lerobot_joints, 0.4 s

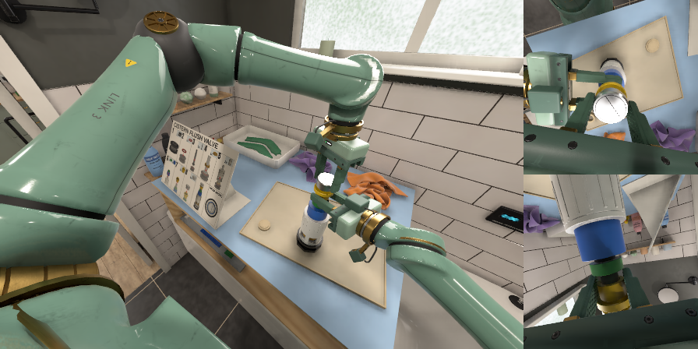R joints 48 27 -59 114 45 -36 26, 483 65 1112, 49 85 -19, -86 50 0, 36. L joints 125 16 -115 86 149 -93 52, 481 64 1165, -1 -2 -100, 59 81 -2, 48. Torso joints 395. Base. Camera 122 42 1443, 68 38 -63, 49 -87 0
{"right_j1.pos": 47.8, "right_j2.pos": 27.1, "right_j3.pos": -59.0, "right_j4.pos": 113.9, "right_j5.pos": 45.0, "right_j6.pos": -36.1, "right_j7.pos": 26.2, "right_grip.pos": 33, "left_j1.pos": 124.5, "left_j2.pos": 16.2, "left_j3.pos": -114.7, "left_j4.pos": 86.4, "left_j5.pos": 148.7, "left_j6.pos": -92.5, "left_j7.pos": 51.9, "left_grip.pos": 43, "t1.pos": 394.6, "forward.pos": 0.0, "left.pos": 0.0, "turn_left.pos": 0.0}

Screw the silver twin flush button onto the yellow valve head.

{"right_j1.pos": 47.7, "right_j2.pos": 27.1, "right_j3.pos": -59.1, "right_j4.pos": 113.7, "right_j5.pos": 44.9, "right_j6.pos": -35.8, "right_j7.pos": 26.0, "right_grip.pos": 24, "left_j1.pos": 118.1, "left_j2.pos": 18.6, "left_j3.pos": -105.5, "left_j4.pos": 86.7, "left_j5.pos": 144.4, "left_j6.pos": -100.5, "left_j7.pos": 23.6, "left_grip.pos": 34, "t1.pos": 394.5, "forward.pos": 0.0, "left.pos": 0.0, "turn_left.pos": 0.0}
